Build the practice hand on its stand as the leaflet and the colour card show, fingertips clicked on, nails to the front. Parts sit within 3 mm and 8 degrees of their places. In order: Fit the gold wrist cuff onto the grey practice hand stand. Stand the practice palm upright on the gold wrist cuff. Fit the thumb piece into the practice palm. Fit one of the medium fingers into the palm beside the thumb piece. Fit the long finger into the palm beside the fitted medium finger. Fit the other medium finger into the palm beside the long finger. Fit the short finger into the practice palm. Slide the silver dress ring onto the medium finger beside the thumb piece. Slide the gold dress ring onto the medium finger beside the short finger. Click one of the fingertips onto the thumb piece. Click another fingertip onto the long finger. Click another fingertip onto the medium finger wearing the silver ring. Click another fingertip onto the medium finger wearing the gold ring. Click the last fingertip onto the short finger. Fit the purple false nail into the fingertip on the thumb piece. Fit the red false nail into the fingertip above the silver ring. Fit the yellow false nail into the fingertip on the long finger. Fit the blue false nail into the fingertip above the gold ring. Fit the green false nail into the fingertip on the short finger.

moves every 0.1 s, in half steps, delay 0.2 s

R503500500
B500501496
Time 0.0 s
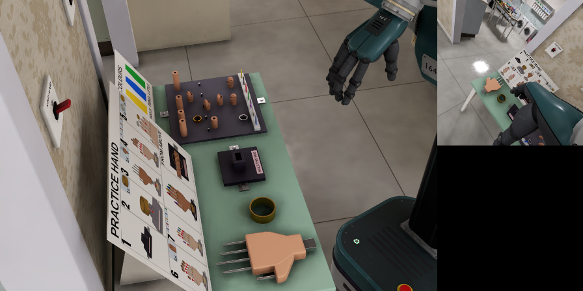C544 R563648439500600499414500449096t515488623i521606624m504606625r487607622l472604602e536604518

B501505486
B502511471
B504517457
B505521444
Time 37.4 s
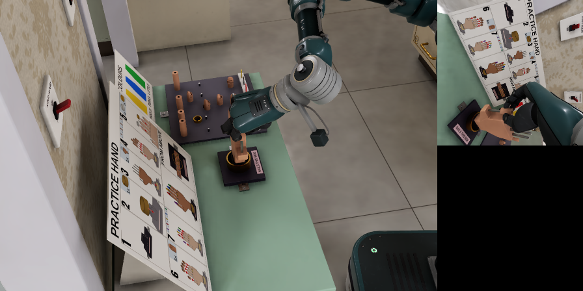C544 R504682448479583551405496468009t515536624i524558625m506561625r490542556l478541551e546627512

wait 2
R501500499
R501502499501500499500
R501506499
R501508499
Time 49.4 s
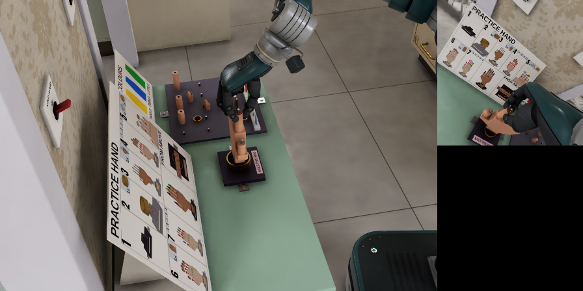C544 R503676456496600496401495486007t514535624i524557626m505558625r490543556l478542551e551633542

Rt500499500i500499500m500499500
Ri500501500m500501500
Rt500499500i500502500m500502500
Rt500499500i500502500m500503500
Rt500497500i500503500m500503500
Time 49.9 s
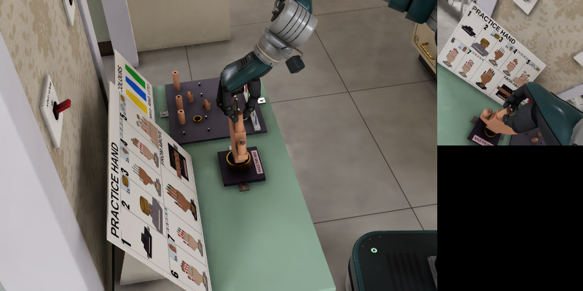C544 R503676456496600496401495486010t514533625i525558626m505559625r490543556l478542551e551633542

Rt501494500i499507500m500506500r500498504l500499503
Rt501495500r500499503
Rm501503500r500498507l501498506
Ri500501500r500500504
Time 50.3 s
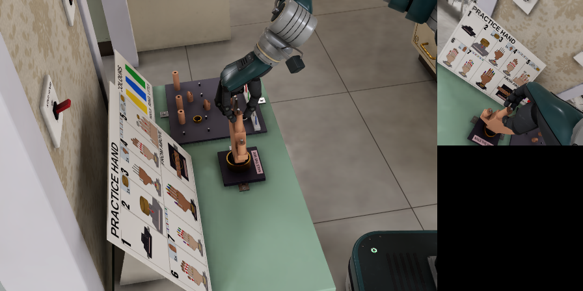C544 R503676456496600496401495486017t514531625i524562626m505563625r490543557l478541551e551633542

R503484497r500500504l500500503
R503454497r500500502l500500502
R495432513r500500502l500500502
R482430536
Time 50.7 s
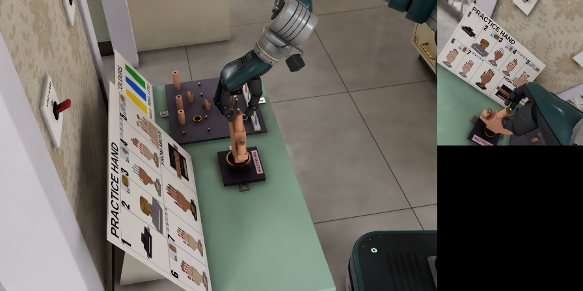C544 R503674456496600496401495486023t515528624i524566626m506566625r490541563l478540557e551633542

R468460565501500499500r500499501
R460502583r500499501e525516556
R455536593e526530561
R454546594501500499500r500500501e526536558
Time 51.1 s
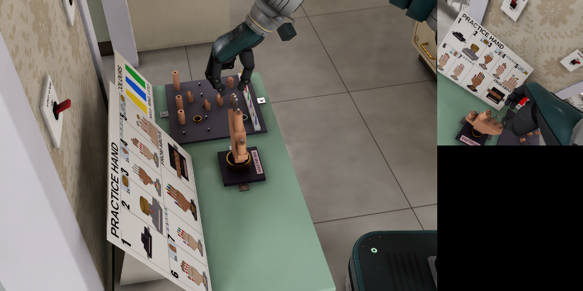C544 R499663466496600497401496485023t515528625i524566626m506566625r490541565l478539559e554629546

R455546593e523536549
R457544592
R455546593
R455546593501500499500
